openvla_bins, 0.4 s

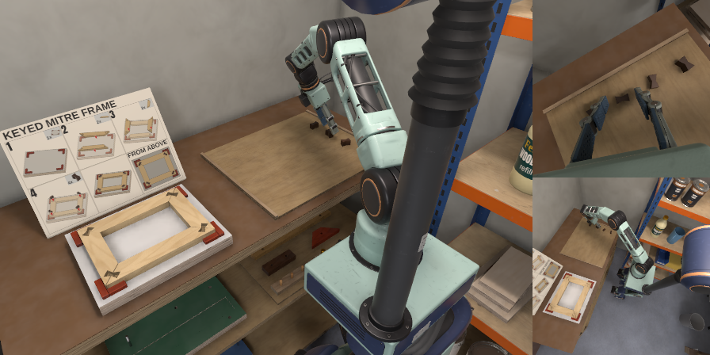R 223 -190 1369, 43 61 66, 38 54 -75, 60. Base. Camera 732, -4 -80 -60

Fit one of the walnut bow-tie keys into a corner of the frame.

128 136 134 128 129 129 73 128 128 128
